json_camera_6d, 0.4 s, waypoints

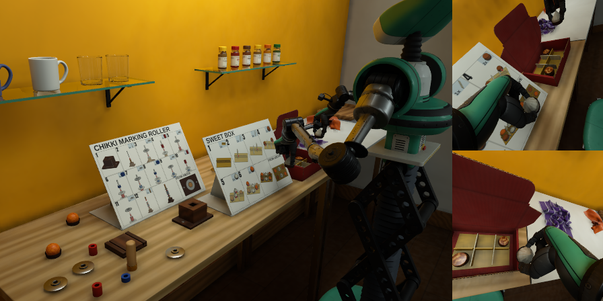R 446 -83 1818, -11 99 13, -42 -16 89, 22, tips 14 21 124, 15 71 125, 6 45 63, -10 43 56, -22 42 51. L 261 41 1550, 11 91 39, 18 37 -91, 20, tips 15 -22 124, 15 -68 125, 7 -45 63, -10 -43 56, -22 -42 51. Base. Camera 660, 3 -95 -32
{"right": {"position": [0.446, -0.083, 1.818], "rotation": [-0.902, -0.043, -0.430, -0.418, -0.163, 0.894], "gripper": 0.022, "thumb": [0.014, 0.021, 0.124], "index": [0.015, 0.071, 0.125], "middle": [0.006, 0.045, 0.063], "ring": [-0.010, 0.043, 0.056], "little": [-0.022, 0.042, 0.051]}, "left": {"position": [0.261, 0.041, 1.550], "rotation": [0.977, -0.172, 0.127, 0.184, 0.370, -0.911], "gripper": 0.020, "thumb": [0.015, -0.022, 0.124], "index": [0.015, -0.068, 0.125], "middle": [0.007, -0.045, 0.063], "ring": [-0.010, -0.043, 0.056], "little": [-0.022, -0.042, 0.051]}, "base": [0.000, 0.000, 0.000]}

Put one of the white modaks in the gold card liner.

{"right": {"position": [0.447, -0.083, 1.819], "rotation": [-0.902, -0.043, -0.430, -0.418, -0.163, 0.894], "gripper": 0.007, "thumb": [0.016, 0.036, 0.121], "index": [0.017, 0.057, 0.122], "middle": [0.006, 0.044, 0.064], "ring": [-0.010, 0.043, 0.056], "little": [-0.021, 0.042, 0.051]}, "left": {"position": [0.333, -0.016, 1.672], "rotation": [0.975, -0.176, 0.135, 0.192, 0.366, -0.911], "gripper": 0.005, "thumb": [0.016, -0.037, 0.121], "index": [0.017, -0.054, 0.122], "middle": [0.007, -0.045, 0.063], "ring": [-0.010, -0.043, 0.056], "little": [-0.022, -0.041, 0.051]}, "base": [0.000, 0.000, 0.000]}
